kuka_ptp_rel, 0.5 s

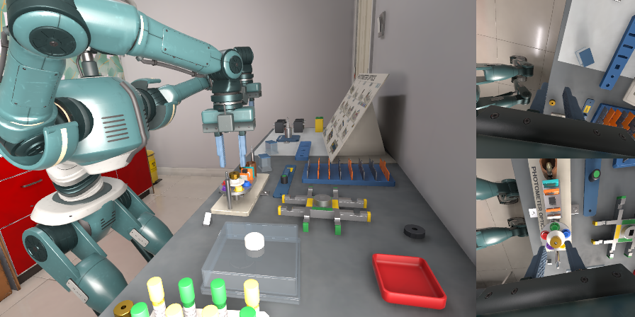R joints 125 20 -118 97 -58 74 146, 440 -63 107, 0 0 -100, 99 14 0, 36. L joints 124 68 -104 116 -71 101 -42, 372 303 147, -1 1 -100, 100 0 -1, 30. Torso joints 249. Base. Camera 643 -619 290, -31 91 -29, 95 30 -8

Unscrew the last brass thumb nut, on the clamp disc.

R: PTP_REL {A1 -0.05, A2 -0.34, A3 -0.66, A4 0.01, A5 0.04, A6 -0.77, A7 3.01}
